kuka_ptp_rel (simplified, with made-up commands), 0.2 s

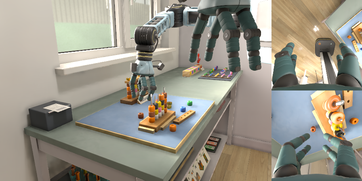R joints 102 49 -114 104 -90 68 127, 497 -207 113, 12 4 -99, -28 96 0, 34, tips 19 -25 131, 19 25 131, -19 24 131, -19 -25 131. L joints 114 48 -97 105 -72 97 -33, 446 185 289, 0 0 -100, 0 -100 0, 112, tips 19 66 131, 19 -66 131, -19 -66 131, -19 66 131. Torso joints 638. Base. Camera 684 526 337, -21 -94 -26, -97 23 -4

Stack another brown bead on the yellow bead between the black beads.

R: PTP_REL {A1 -3.29, A2 -3.33, A3 -0.12, A4 -6.91, A5 2.14, A6 0.26, A7 0.07}
R: GRIP(33.6)
L: PTP_REL {A1 0.02, A2 0.01, A3 0.01, A4 0.06, A5 0.01, A6 0.01, A7 0.05}
